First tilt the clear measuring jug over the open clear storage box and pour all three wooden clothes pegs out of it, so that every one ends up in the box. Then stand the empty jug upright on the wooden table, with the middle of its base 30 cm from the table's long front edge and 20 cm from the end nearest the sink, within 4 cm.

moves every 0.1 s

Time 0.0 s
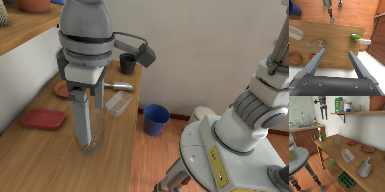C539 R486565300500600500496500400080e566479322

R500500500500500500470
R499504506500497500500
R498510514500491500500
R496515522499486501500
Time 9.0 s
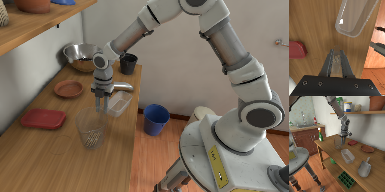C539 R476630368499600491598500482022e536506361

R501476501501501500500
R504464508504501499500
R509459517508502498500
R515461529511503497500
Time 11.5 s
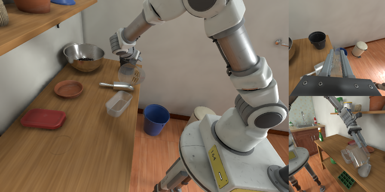C539 R510591436535554576591500459022e534501341

R494498487512500495500
R491498482515500492500
R491498480516501491500
R490497479517501491500
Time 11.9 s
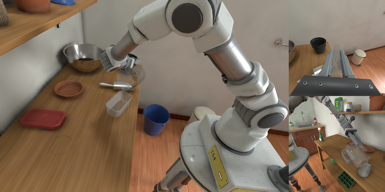C539 R507591428540532586591500458022e526509331

R488495477518500492500
R489494477518500492500
R489494476517500491500
R488494475517500491500
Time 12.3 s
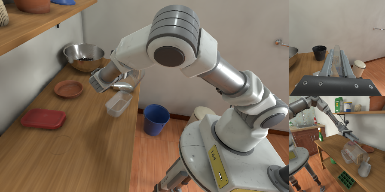C539 R502588418541504591591500459022e519522320

R488495475517500492500
R488496476517500492500
R488497477516500492500
R489498478515500493500
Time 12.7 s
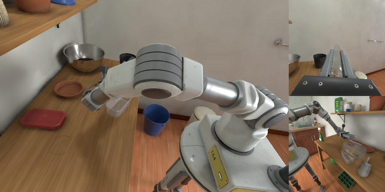C539 R497587408540478589591500459022e515536312

R491499480514500493500
R492500482512500494500
R492500484511500495500
R493500485510500495500
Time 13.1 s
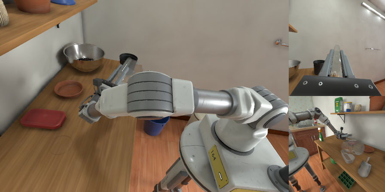C539 R494587400538461584591500458022e513548308

R493500486510500494500
R493499486510500495500
R493500487510500495500
R494500487510499496500
